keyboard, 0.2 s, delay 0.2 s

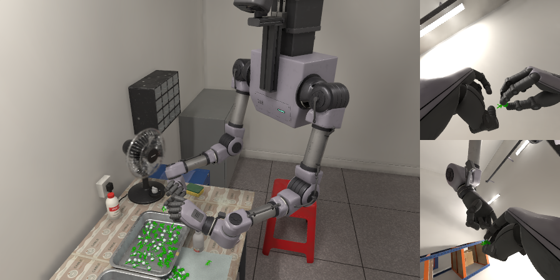R -169 724 921, -45 3 -89, 62 -71 -34, 8, tips 15 34 125, 21 58 126, 5 55 125, -12 42 58, -28 39 52. L -153 713 883, -87 32 38, 36 93 2, 14, tips 15 -26 108, 23 -67 110, 5 -44 74, -11 -40 66, -27 -38 59. Base. Camera 1797, -1 45 90, 100 2 0

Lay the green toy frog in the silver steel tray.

R> x8 B 2 2 0.2
